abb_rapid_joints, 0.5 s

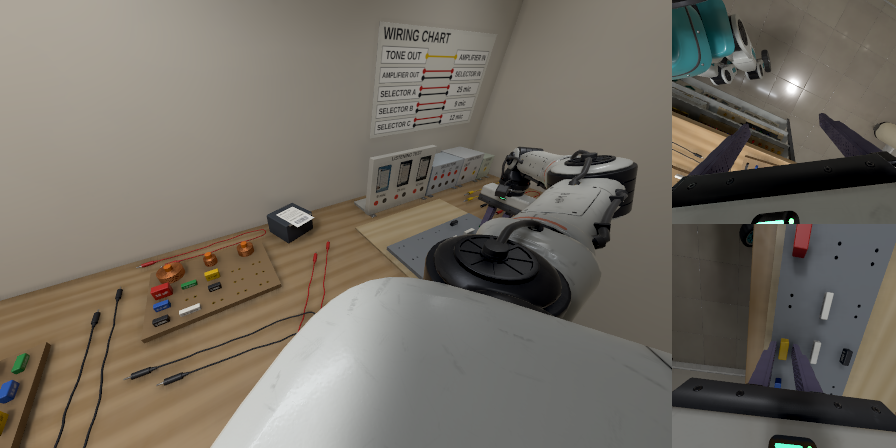R joints 82 122 -105 40 -70 79 -140, -86 -812 903, 0 0 -100, 82 -57 0, 29. L joints 144 77 -102 126 125 -115 55, 270 330 1143, 0 0 -100, 0 100 0, 128. Torso joints 370. Base. Head -64 35. Camera 108 -79 1357, 36 -74 -57, -90 -44 0
T_ROB_R: MoveAbsJ [82.2,121.7,-105.3,39.5,-70.1,79.4,-140.0], vmax, fine, tool0;
T_ROB_R: g_MoveTo 28.7;
T_ROB_L: MoveAbsJ [143.8,77.4,-101.6,125.6,125.3,-115.4,55.1], vmax, fine, tool0;
T_ROB_L: g_MoveTo 128.0;
Set_torso [370.3];
Set_base [0.0,0.0,0.0];
Set_head [-64.2,34.8];

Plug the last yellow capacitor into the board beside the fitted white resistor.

T_ROB_R: MoveAbsJ [83.4,121.3,-106.7,38.9,-70.1,78.8,-140.3], vmax, fine, tool0;
T_ROB_R: g_MoveTo 0.0;
Set_head [-64.1,34.8];
